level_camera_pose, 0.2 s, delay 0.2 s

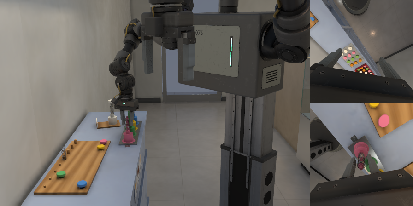R -154 553 1563, 0 100 0, -93 0 38, 34. L 22 132 693, 0 100 0, 66 0 -75, 110. Base. Camera 657, -1 28 96, 100 3 0
R462638641500600500407500538034 L506533423500600500566500425110 B500500500

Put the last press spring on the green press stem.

R462635641500600500407500537036
